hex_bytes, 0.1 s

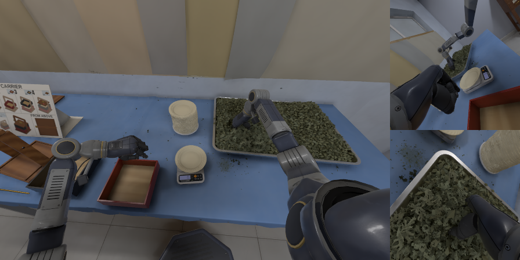R 274 580 521, 46 89 -2, -87 46 19, 19, tips 16 25 125, 21 58 126, 4 59 126, -12 62 122, -28 105 102. L -203 484 305, 45 86 25, -85 49 -17, 0, tips 21 -44 80, 17 -47 124, 6 -43 75, -10 -40 66, -22 -38 60. Base. Head -12 47. Camera 1383, 0 73 68, 100 0 0

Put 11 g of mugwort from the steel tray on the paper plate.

8067F78068327FD7F7E8C7FA8128018017E48028007E78018007EE801800800800800800800800800800FFF800800800800800800800800800800800800800800800800800800800800
